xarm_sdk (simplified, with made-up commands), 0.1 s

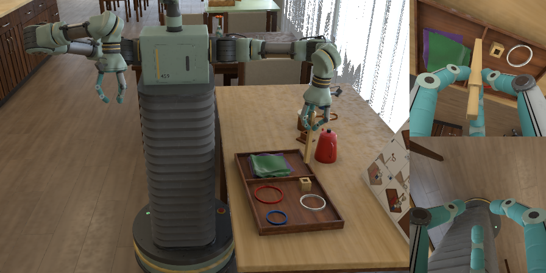R 423 -190 340, 25 0 -97, -70 -70 -18, 38, tips 0 -27 147, 23 13 146, -23 13 147. L 453 477 229, 1 -11 -99, 59 81 -8, 12, tips 0 12 146, 16 -9 146, -9 -6 145. Base. Camera 1732 88 883, -88 1 -47, 3 100 -2
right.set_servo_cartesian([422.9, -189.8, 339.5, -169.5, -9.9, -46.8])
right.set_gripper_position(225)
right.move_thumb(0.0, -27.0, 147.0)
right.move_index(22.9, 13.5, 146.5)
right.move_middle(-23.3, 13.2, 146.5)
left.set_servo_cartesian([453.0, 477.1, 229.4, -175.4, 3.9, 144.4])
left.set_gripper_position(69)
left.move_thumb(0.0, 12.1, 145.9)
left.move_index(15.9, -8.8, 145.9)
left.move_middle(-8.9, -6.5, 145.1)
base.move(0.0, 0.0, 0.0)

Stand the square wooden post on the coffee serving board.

right.set_servo_cartesian([423.0, -189.9, 339.5, -169.5, -9.9, -46.8])
right.set_gripper_position(227)
right.move_thumb(0.0, -26.9, 147.0)
right.move_index(23.2, 13.5, 147.1)
right.move_middle(-23.9, 13.7, 146.8)
left.set_servo_cartesian([507.3, 463.2, 220.7, -175.9, 4.1, 141.1])
left.set_gripper_position(0)
left.move_thumb(1.0, 0.9, 139.9)
left.move_index(0.0, 4.2, 135.9)
left.move_middle(-1.8, -3.4, 141.1)
base.move(0.0, -0.1, 0.0)
